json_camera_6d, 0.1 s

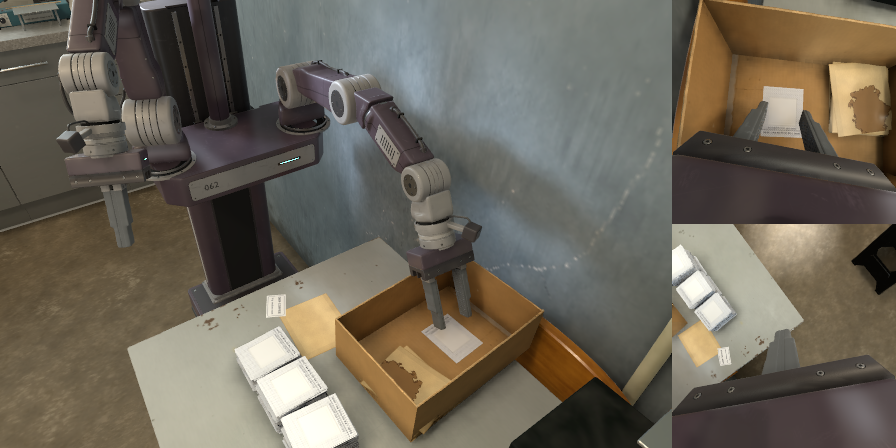R -354 25 768, 7 95 29, -99 10 -11, 0. L 217 171 855, 23 95 23, -88 30 -36, 50. Camera 726, -1 -78 -63
{"right": {"position": [-0.354, 0.025, 0.768], "rotation": [0.132, 0.283, -0.950, -0.989, 0.102, -0.106], "gripper": 0.000}, "left": {"position": [0.217, 0.171, 0.855], "rotation": [0.406, 0.118, -0.906, -0.884, 0.303, -0.356], "gripper": 0.050}}

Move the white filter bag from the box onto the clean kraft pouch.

{"right": {"position": [-0.354, 0.025, 0.769], "rotation": [0.131, 0.283, -0.950, -0.989, 0.102, -0.106], "gripper": 0.000}, "left": {"position": [0.218, 0.193, 0.871], "rotation": [0.404, 0.114, -0.908, -0.884, 0.304, -0.355], "gripper": 0.050}}
